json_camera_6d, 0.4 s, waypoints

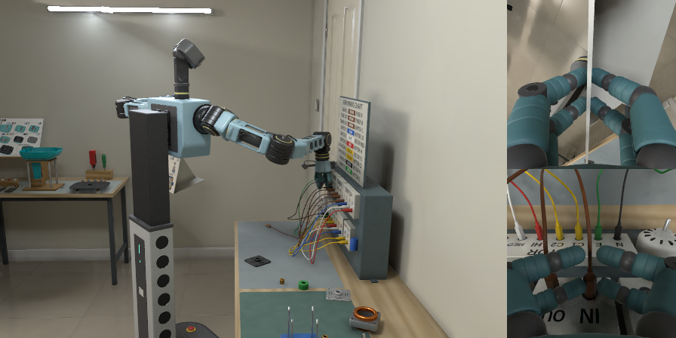R 302 91 1946, 7 98 20, -5 -20 98, 9, tips 19 -13 109, 19 12 109, -19 13 108, -19 -13 109. L -457 -165 2464, -21 98 5, 77 13 62, 0, tips 18 4 129, 19 -9 129, -19 -9 130, -19 3 129. Base. Camera 713, 1 -98 -21
{"right": {"position": [0.302, 0.091, 1.946], "rotation": [-0.996, 0.079, -0.033, -0.048, -0.202, 0.978], "gripper": 0.009, "thumb": [0.019, -0.013, 0.109], "index": [0.019, 0.012, 0.109], "middle": [-0.019, 0.013, 0.108], "ring": [-0.019, -0.013, 0.109]}, "left": {"position": [-0.457, -0.165, 2.464], "rotation": [-0.598, -0.168, 0.784, 0.774, 0.134, 0.619], "gripper": 0.000, "thumb": [0.018, 0.004, 0.129], "index": [0.019, -0.009, 0.129], "middle": [-0.019, -0.009, 0.130], "ring": [-0.019, 0.003, 0.129]}, "base": [0.000, 0.000, 0.000]}

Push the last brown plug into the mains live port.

{"right": {"position": [0.263, 0.062, 1.938], "rotation": [-0.996, 0.077, -0.035, -0.050, -0.202, 0.978], "gripper": 0.021, "thumb": [0.019, -0.020, 0.109], "index": [0.019, 0.020, 0.109], "middle": [-0.019, 0.020, 0.109], "ring": [-0.019, -0.020, 0.109]}, "left": {"position": [-0.458, -0.166, 2.463], "rotation": [-0.598, -0.171, 0.783, 0.774, 0.133, 0.620], "gripper": 0.000, "thumb": [0.019, -0.015, 0.117], "index": [0.019, 0.025, 0.102], "middle": [-0.019, 0.028, 0.100], "ring": [-0.019, -0.030, 0.103]}, "base": [0.000, 0.000, 0.000]}
